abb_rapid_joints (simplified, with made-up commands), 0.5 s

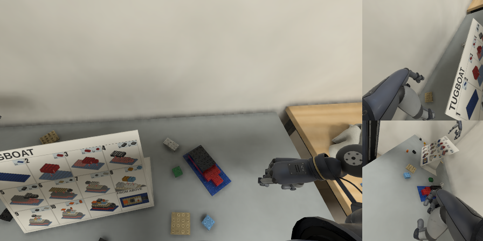R joints 36 104 -81 132 116 -27 -78, 245 -320 113, 0 0 -100, 27 96 0, 22, tips 17 21 106, 17 72 107, 6 43 74, -10 40 66, -21 39 59. L joints 58 99 -56 101 117 -59 -36, 441 481 309, 2 -2 -100, -83 55 -3, 81, tips 15 1 124, 23 -95 127, 6 -94 125, -10 -40 66, -22 -39 60. Torso joints 722. Base. Camera 124 -10 666, 60 -8 -79, -13 -99 0
T_ROB_R: MoveAbsJ [35.6,104.4,-81.3,131.8,116.2,-27.5,-77.9], v10, fine, tool0;
T_ROB_R: g_MoveTo 22.2;
T_ROB_R: Set_thumb [16.8,20.5,105.8];
T_ROB_R: Set_index [17.0,72.2,107.3];
T_ROB_R: Set_middle [6.3,43.3,74.1];
T_ROB_R: Set_ring [-9.8,40.2,66.1];
T_ROB_R: Set_little [-21.4,39.2,59.5];
T_ROB_L: MoveAbsJ [58.1,98.7,-55.8,100.6,116.8,-58.9,-35.7], v10, fine, tool0;
T_ROB_L: g_MoveTo 80.9;
T_ROB_L: Set_thumb [15.1,1.1,124.5];
T_ROB_L: Set_index [23.4,-95.2,127.3];
T_ROB_L: Set_middle [6.2,-94.3,125.4];
T_ROB_L: Set_ring [-10.0,-40.4,66.0];
T_ROB_L: Set_little [-21.5,-39.0,59.6];
Set_torso [722.5];
Set_base [0.0,0.0,0.0];

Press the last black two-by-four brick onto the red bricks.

T_ROB_R: MoveAbsJ [35.5,104.4,-81.3,131.8,116.1,-27.5,-77.8], v10, fine, tool0;
T_ROB_R: g_MoveTo 22.7;
T_ROB_R: Set_thumb [16.8,20.5,105.9];
T_ROB_R: Set_index [17.0,72.3,107.4];
T_ROB_R: Set_middle [6.3,43.8,73.6];
T_ROB_R: Set_ring [-10.0,39.9,65.9];
T_ROB_R: Set_little [-21.0,39.2,59.0];
T_ROB_L: MoveAbsJ [53.4,96.7,-68.3,85.6,130.7,-53.5,-64.2], v300, fine, tool0;
T_ROB_L: Set_thumb [15.1,1.6,124.6];
T_ROB_L: Set_index [23.3,-99.3,125.8];
T_ROB_L: Set_middle [6.2,-95.0,125.4];
T_ROB_L: Set_ring [-10.0,-39.9,66.2];
T_ROB_L: Set_little [-20.5,-39.0,59.6];
